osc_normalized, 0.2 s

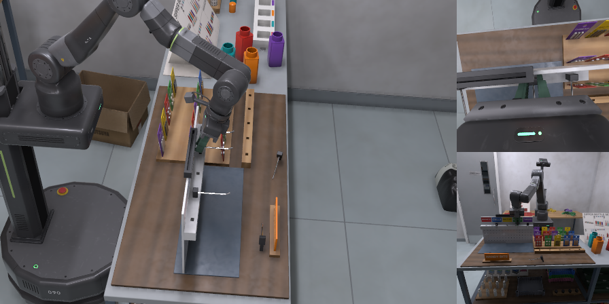R 551 -285 218, -34 0 -94, 0 100 0, 17. Base. Camera 651 -1558 1375, -1 73 -68, 100 5 4

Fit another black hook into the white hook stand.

[0.001, -0.002, -0.030, 0.000, 0.000, 0.000, 0.84, 0.000, 0.000, 0.000]
